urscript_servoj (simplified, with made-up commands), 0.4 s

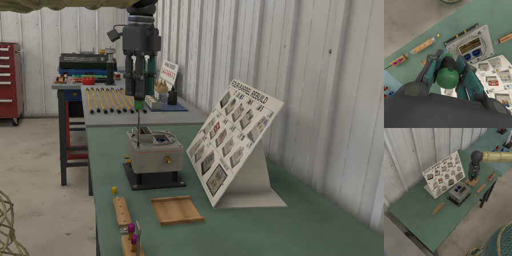R joints 107 30 90 104 -74 -95 -90, 676 2 268, 0 -1 -100, 25 97 0, 30. Torso joints 588. Base. Camera 1010 -856 413, -21 94 -26, 97 24 6
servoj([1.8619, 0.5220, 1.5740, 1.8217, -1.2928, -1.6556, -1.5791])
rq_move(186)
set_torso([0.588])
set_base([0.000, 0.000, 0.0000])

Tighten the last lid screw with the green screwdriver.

servoj([1.9236, 0.5225, 1.4928, 1.8268, -1.2485, -1.5974, -0.7405])
rq_move(255)
set_base([0.000, 0.000, 0.0001])
